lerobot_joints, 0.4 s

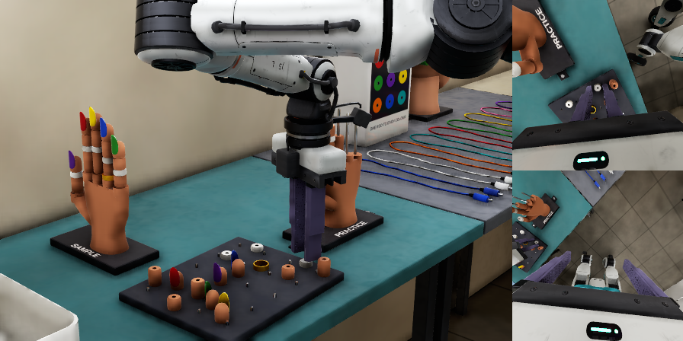R joints 116 5 -85 88 115 -98 86, 370 45 348, 0 0 -100, -1 -100 0, 128. L joints -34 90 10 122 -103 70 -21, 307 407 44, 0 0 -100, -83 -56 1, 26. Torso joints 375. Camera -824 390 553, 94 8 -32, 8 -100 0
{"right_j1.pos": 115.8, "right_j2.pos": 5.2, "right_j3.pos": -84.7, "right_j4.pos": 87.7, "right_j5.pos": 115.5, "right_j6.pos": -98.0, "right_j7.pos": 86.0, "right_grip.pos": 100, "left_j1.pos": -34.1, "left_j2.pos": 89.9, "left_j3.pos": 9.7, "left_j4.pos": 122.4, "left_j5.pos": -103.4, "left_j6.pos": 69.8, "left_j7.pos": -21.0, "left_grip.pos": 20, "t1.pos": 375.1}

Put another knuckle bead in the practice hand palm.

{"right_j1.pos": 115.9, "right_j2.pos": 5.1, "right_j3.pos": -84.6, "right_j4.pos": 87.6, "right_j5.pos": 115.6, "right_j6.pos": -98.1, "right_j7.pos": 85.9, "right_grip.pos": 100, "left_j1.pos": -38.7, "left_j2.pos": 96.3, "left_j3.pos": 8.0, "left_j4.pos": 121.2, "left_j5.pos": -102.3, "left_j6.pos": 61.1, "left_j7.pos": -18.8, "left_grip.pos": 20, "t1.pos": 373.9}
